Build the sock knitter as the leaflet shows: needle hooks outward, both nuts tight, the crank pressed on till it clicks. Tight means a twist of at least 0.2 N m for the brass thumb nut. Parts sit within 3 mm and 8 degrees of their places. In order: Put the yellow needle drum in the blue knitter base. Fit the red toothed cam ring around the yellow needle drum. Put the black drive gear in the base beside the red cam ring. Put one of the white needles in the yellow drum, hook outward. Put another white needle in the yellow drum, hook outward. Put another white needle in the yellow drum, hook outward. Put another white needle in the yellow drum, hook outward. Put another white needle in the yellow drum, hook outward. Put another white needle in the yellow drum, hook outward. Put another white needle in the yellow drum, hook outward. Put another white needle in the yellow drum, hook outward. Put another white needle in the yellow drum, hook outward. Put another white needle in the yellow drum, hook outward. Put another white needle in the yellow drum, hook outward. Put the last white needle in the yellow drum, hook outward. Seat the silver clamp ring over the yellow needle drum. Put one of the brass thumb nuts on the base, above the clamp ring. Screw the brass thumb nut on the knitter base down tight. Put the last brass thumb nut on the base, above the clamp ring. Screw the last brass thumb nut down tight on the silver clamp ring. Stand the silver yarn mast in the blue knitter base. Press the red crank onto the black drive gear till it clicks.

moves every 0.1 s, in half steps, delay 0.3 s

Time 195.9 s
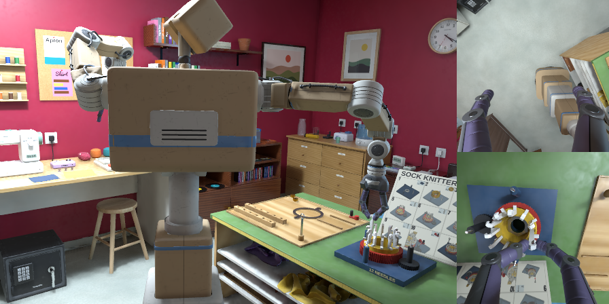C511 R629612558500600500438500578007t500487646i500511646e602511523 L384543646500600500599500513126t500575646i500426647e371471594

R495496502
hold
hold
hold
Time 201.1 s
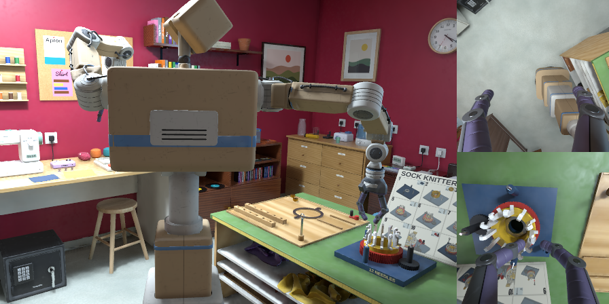C511 R629615559500600500438500579023t500480646i500519647e602513524 L384543646500600500599500513126t500575646i500426647e371471594

R482474560500494500500t500470500i500530500
R477492595500492500500t500464500i500537500
R473502611500490500500t500463499i500540499
R473506611500490500500t500466495i500537494e524520589
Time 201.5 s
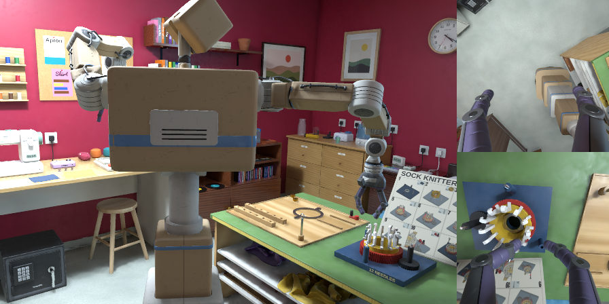C511 R627610566500600500436500577055t500463646i500534647e604511527 L384543646500600500599500513126t500575646i500426647e371471594

R472506613500490500500t500478494
R473502611500490500500t500489495
R471502610502490501500t500496498
R471504612502490501500t500499500
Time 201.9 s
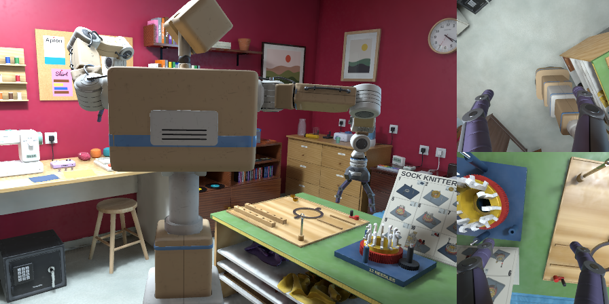C511 R622611591500600500431500572126t500420643i500578644e609514546 L385543646500600500599500512126t500575646i500426647e371471594

R471506612501490498500t500499499
R472506613501490498500
R474512605501490498500
R476522591503490499500
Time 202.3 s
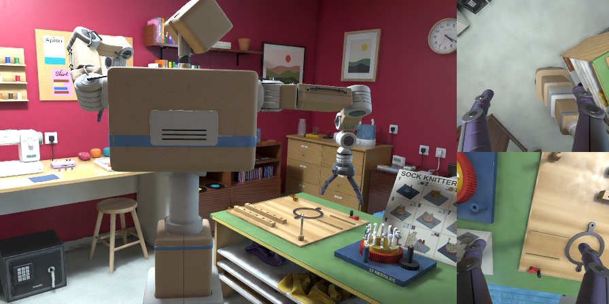C511 R616613616500600500425500567126t500417641i500582642e608514571 L384543646500600500599500513126t500575646i500426647e371471594

R483540558
R493554523t500500501
R498552504
R499540497e483518525
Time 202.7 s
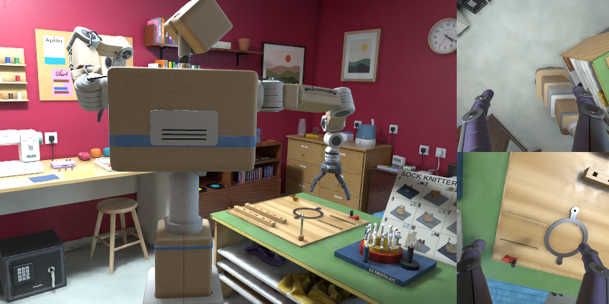C511 R611619635500600500421500562126t500416640i500582642e601518591 L384543646500600500599500512126t500575646i500426647e371471594

R499520497e490508517
R499502497e497506507
R497496496500500500500
hold
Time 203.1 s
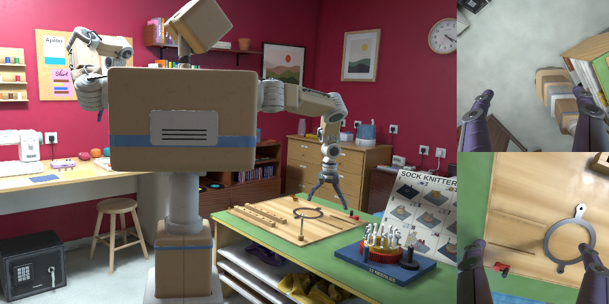C511 R611629636500600500421500562126t500416641i500582642e597522596 L384543646500600500599500512126t500575646i500426647e371471593

hold
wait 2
R498494495
hold
hold
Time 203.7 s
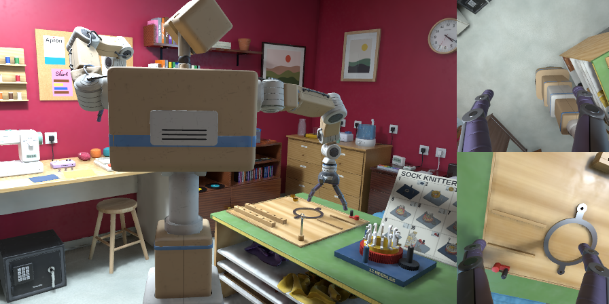C511 R611629636500600500421500562126t500416641i500582642e598523595 L384543646500600500599500513126t500575646i500426647e371471594

hold
B501500505
B504499519
B507498535
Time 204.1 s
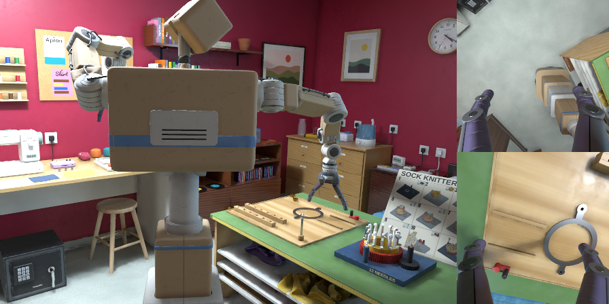C511 R611628636500600500421500562126t500416641i500582642e598522595 L384543646500600500599500512126t500575646i500426647e371471594

B509498542
B508499538
B505499523
hold
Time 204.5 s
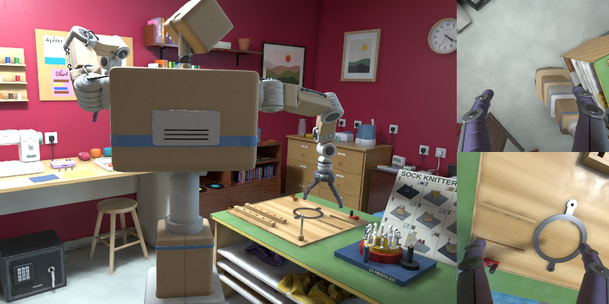C511 R604628648500600500417499556126t500416641i500582642e593523609 L377543642500600500598500520126t500575646i500426647e367471588

hold
hold
hold
hold
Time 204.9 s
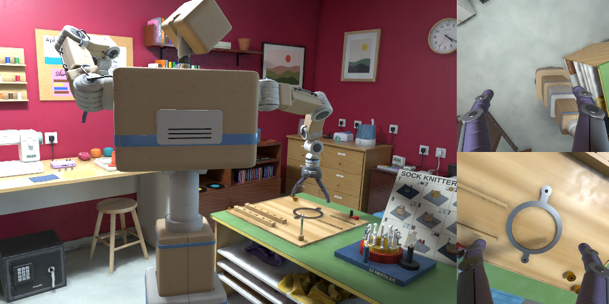C511 R598628658500600500414500551126t500416641i500582642e590522615 L372543639500600500597500525126t500575646i500426647e365471584

hold
hold
hold
R497518498
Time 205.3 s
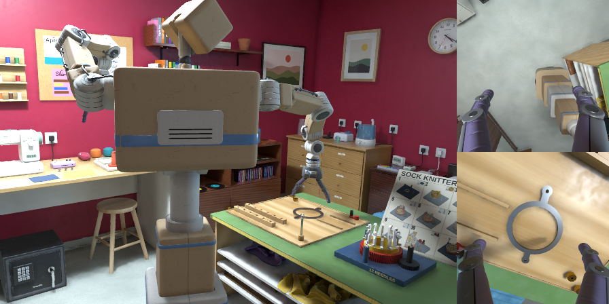C511 R598629658500600500414500551126t500416641i500582642e590523615 L372543639500600500597500525126t500575646i500426647e366471585

R495542497
R492554497
R494554498
R494548498501498498500
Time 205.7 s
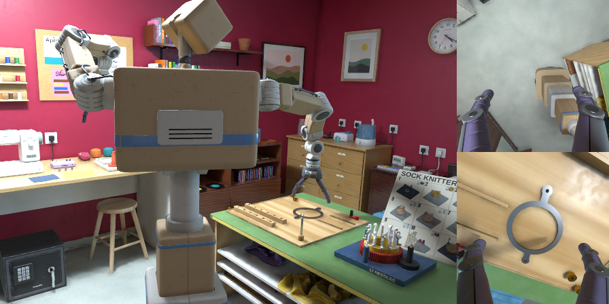C511 R598632658500600500414500551126t500416641i500582642e588526617 L372543638500600500597500525126t500575646i500426647e366471585

R495538497
R498520496
R498504496
hold
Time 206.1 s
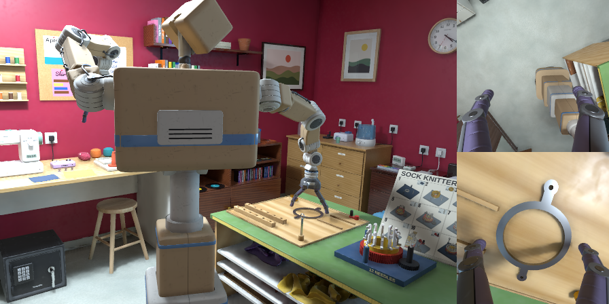C511 R597644658500600500414500550126t500416641i500582642e582535620 L372543639500600500597500525126t500575646i500426647e365471585

R499496497500500500500
hold
hold
Rt500507504i500494504
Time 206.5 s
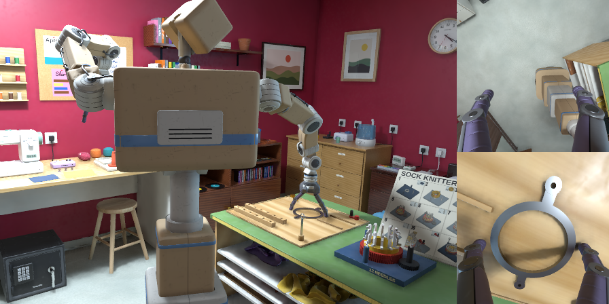C511 R597646658500600500414500550126t500416641i500582642e581536620 L372543639500600500597500525126t500575646i500426647e366471585

hold
Ri500493503
Rt500505502i500491503
Rt500505502i500491502
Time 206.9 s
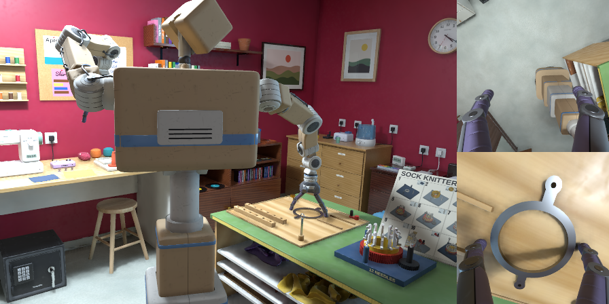C511 R597646658500600500414500550126t500419643i500581643e581536620 L372543639500600500597500525126t500575646i500426647e366471585

Ri500495502
R498498496t500504502
Rt500505502i500491502
Rt500506502i500491502
Rt500507501i500496501
Rt500504501i500496502
Rt500506503i500488504
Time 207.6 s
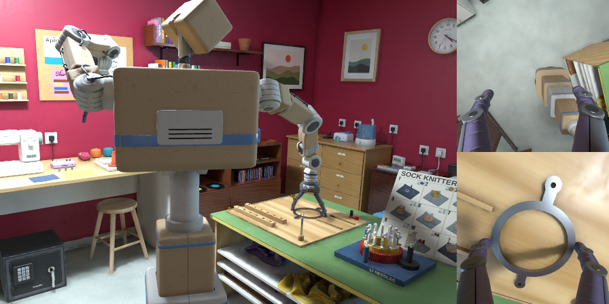C511 R597645658500600500414500550126t500423645i500574645e581535620 L372543639500600500597500525126t500575646i500426647e366471585

Rt500510504i500480505
Rt500513505i500476506
hold
R499496494t500514505i500477505
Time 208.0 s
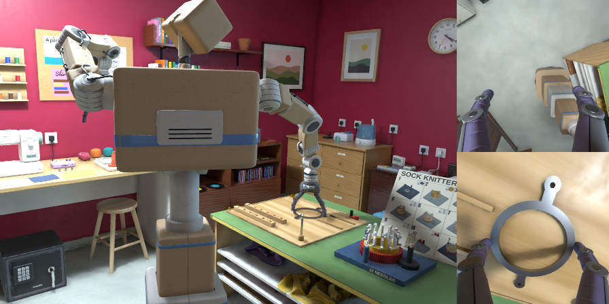C511 R597645658500600500414500550126t500424645i500574645e581536620 L372543639500600500597500525126t500575646i500426647e366471585

R500474493
R503448485i500479504
R515436455500502500500
R526442419t500507501i500489501
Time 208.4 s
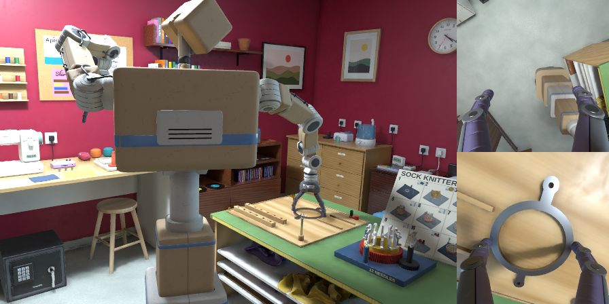C511 R597643658500600500414500550126t500425646i500571646e583534619 L372543639500600500597500525126t500575646i500426647e366471585

R534450396500504500500t500505500i500493500
R529466411t500493496i500508497
R513482454t500495496i500508497
R502494489499500502500t500500497i500506497
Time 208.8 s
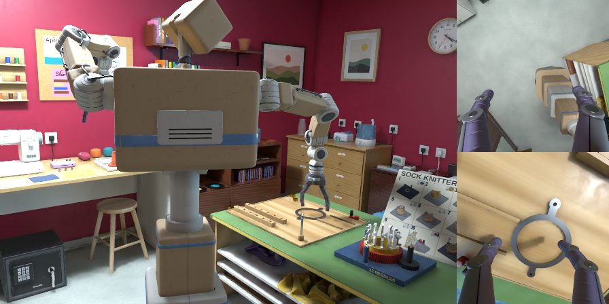C511 R602632643501600500415501552091t500441650i500548650e598521604 L372543638500600500597500525126t500575646i500426647e365471585

Rt500508498i500501498
Rt500509499i500498499
Rt500508499i500496499
Rt500504500i500495500
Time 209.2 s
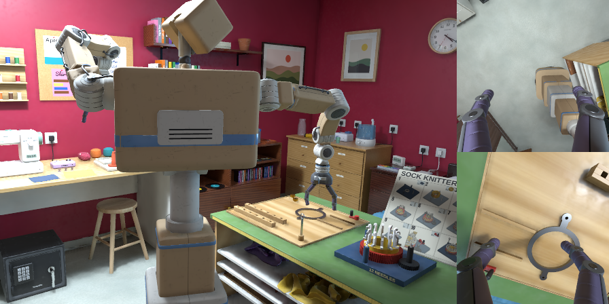C511 R604630638500600500415500552098t500440647i500554647e601519599 L372543639500600500597500525126t500575646i500426647e366471585

Ri500495500
Rt500502500i500494500
Rt500503500i500495500
Rt500504500i500495500
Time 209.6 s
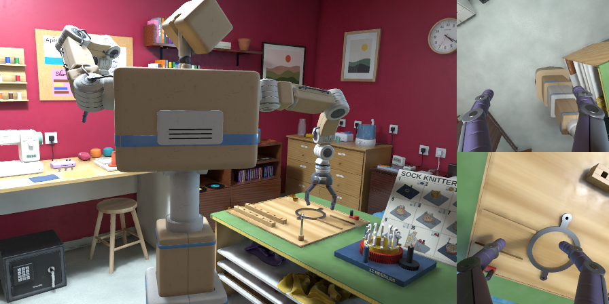C511 R605630637500600500415500552087t500447646i500550647e601519599 L372543638500600500597500525126t500575646i500426647e366471585

Rt500504500i500495500
Rt500504500i500495500
Rt500504500i500495500
Rt500503500i500495500
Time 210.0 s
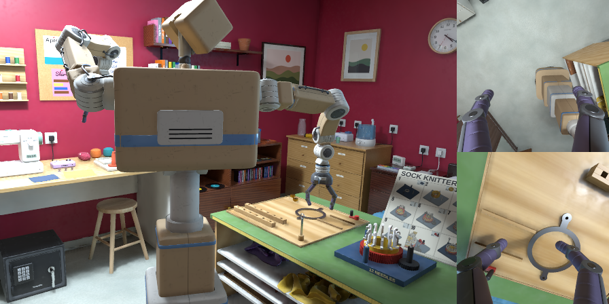C511 R604630638500600500415500552077t500451646i500544646e601519599 L372543639500600500597500525126t500575646i500426647e366471585

Rt500503500i500495500
Rt500504500i500495500
Rt500505500i500495500
Rt500505500i500495500
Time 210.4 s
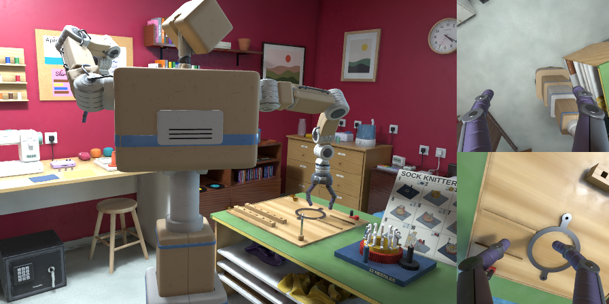C511 R604630638500600500415500552067t500455646i500539646e601519599 L372543639500600500597500525126t500575646i500426647e366471585

Rt500505500i500495500
Rt500505500i500495500
Rt500505500i500495500
Rt500505500i500495500
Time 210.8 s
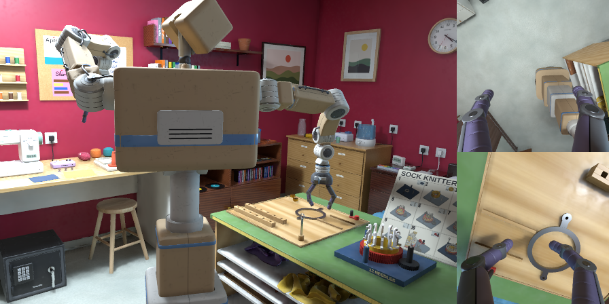C511 R604630638500600500415500552056t500460646i500533647e601519599 L372543639500600500597500525126t500575646i500426647e366471585

Rt500505500i500495500
Rt500505500i500495500
Rt500505500i500495500
Rt500505500i500495500
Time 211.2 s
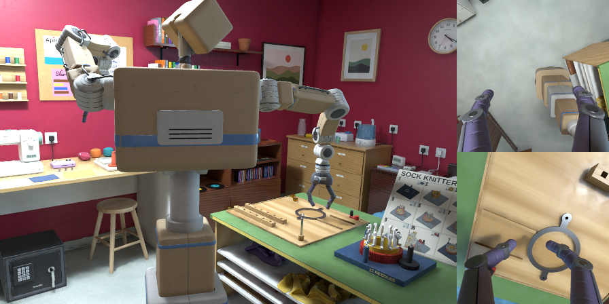C511 R604630638500600500415500552045t500466646i500528647e601519599 L372543639500600500597500525126t500575646i500426647e366471585

Rt500505500i500495500
Rt500505500i500495500
Rt500505500i500495500
Rt500505500i500495500
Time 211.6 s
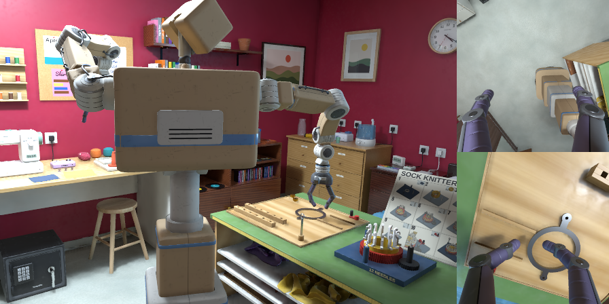C511 R604630638500600500415500552033t500472646i500522647e601519599 L372543639500600500597500525126t500575646i500426647e366471585

Rt500505500i500495500
Rt500505500i500495500
Rt500504500i500495500
R496500509t500490500i500514500
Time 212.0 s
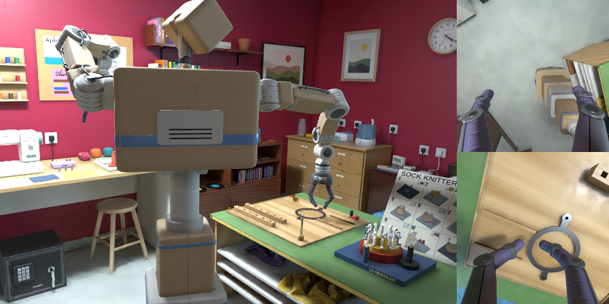C511 R604630638500600500415500552022t500479646i500517647e601519599 L372543639500600500597500525126t500575646i500426647e366471585

R488508533t500477500i500527500
R481518559500498500500t500466500i500538500
R477526576501496498500t500462500i500541500
R479532570501496498500t500462498i500537499
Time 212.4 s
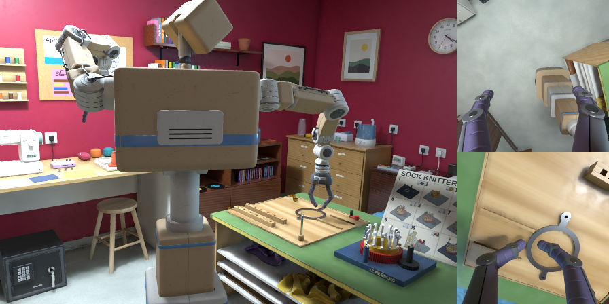C511 R603631641500600500415500552036t500472646i500524647e599521603 L372543638500600500597500525126t500575646i500426647e366471585

R484534547t500470495i500535493
R491526521t500482495 L499498494
R497510505i500513495
Rt500498499
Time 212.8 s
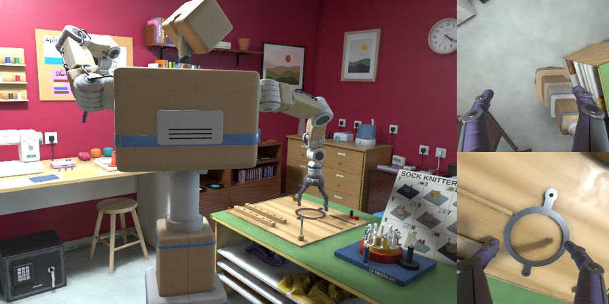C511 R600639655500600500414500550126t500426645i500570647e588530616 L372543639500600500597500525126t500575646i500426647e366471585

Rt500498499
Rt500498499
R498498499
R499508497
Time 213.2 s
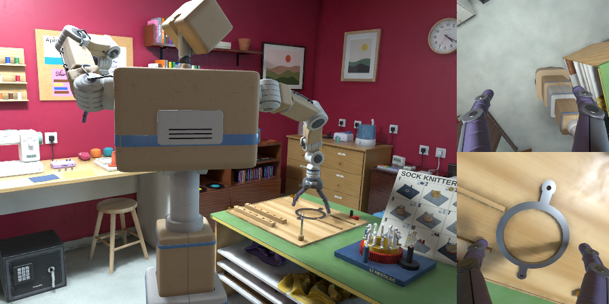C511 R599640656500600500414500550126t500418642i500583641e586531617 L372543639500600500597500525126t500575646i500426647e365471585

R499518494
R499520494
R498516499
R498506499
